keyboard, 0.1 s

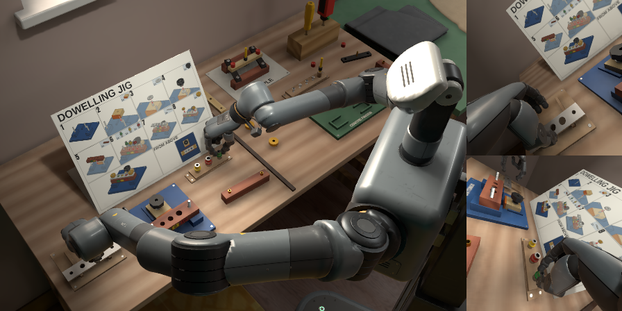R -32 1183 1025, 0 100 0, -100 0 -1, 0, tips 16 34 123, 24 57 124, 6 43 73, -13 40 65. L -343 1164 685, 0 100 0, 63 0 -78, 47, tips 17 -15 124, 26 -78 125, 6 -78 125, -13 -40 66. Base. Camera 1226, 1 76 65, 100 -1 0

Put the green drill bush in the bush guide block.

R> r5 middle 0 0 -2 ring 0 0 -2
